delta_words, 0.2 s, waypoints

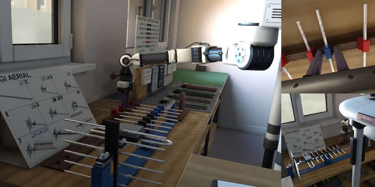R -59 359 1386, 1 100 0, 34 0 94, 29. Base. Camera 410, 1 21 98, 100 -6 0

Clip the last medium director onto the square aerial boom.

R left 1 away 1 close 29 B500500500
